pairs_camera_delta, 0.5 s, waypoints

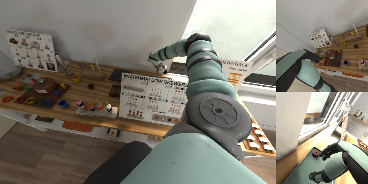R 198 -169 792, -5 36 93, 100 8 2, 44, tips 13 11 105, 18 68 105, 4 68 105. L -349 -52 122, -7 62 78, 62 64 -46, 81, tips 13 10 103, 18 -89 104, 3 -90 105. Base. Head -39 47. Camera 605, 7 -62 -78

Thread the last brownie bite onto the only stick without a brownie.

R: position x=+87 y=+18 z=+52 rotation rx=+0.4 ry=+0.3 rz=+0.4 grip=+1 thumb thumb_x=+0 thumb_y=+0 thumb_z=+0 index index_x=+0 index_y=+0 index_z=+0 | L: position x=+1 y=+0 z=+0 | base forward=+0 left=+0 turn_left=+0.0
